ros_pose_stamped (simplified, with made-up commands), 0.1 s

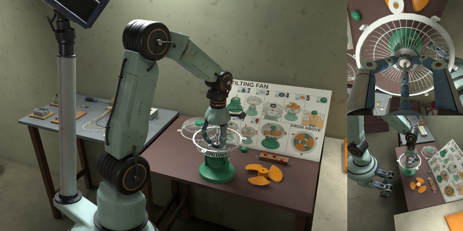R 383 -50 150, 0 1 -100, -100 0 0, 37, tips 0 -27 146, 23 13 146, -23 13 146. Base. Camera -505 -633 797, 66 60 -45, 65 -76 -5
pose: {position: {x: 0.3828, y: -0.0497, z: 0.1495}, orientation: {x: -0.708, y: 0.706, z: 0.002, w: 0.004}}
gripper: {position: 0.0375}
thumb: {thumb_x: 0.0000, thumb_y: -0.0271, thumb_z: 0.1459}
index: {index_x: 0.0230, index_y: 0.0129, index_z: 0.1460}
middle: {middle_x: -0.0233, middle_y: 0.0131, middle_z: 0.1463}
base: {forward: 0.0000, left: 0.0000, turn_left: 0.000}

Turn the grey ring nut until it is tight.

pose: {position: {x: 0.3828, y: -0.0497, z: 0.1492}, orientation: {x: -0.708, y: 0.706, z: 0.002, w: 0.004}}
gripper: {position: 0.0352}
thumb: {thumb_x: 0.0000, thumb_y: -0.0272, thumb_z: 0.1459}
base: {forward: -0.0002, left: 0.0000, turn_left: 0.000}
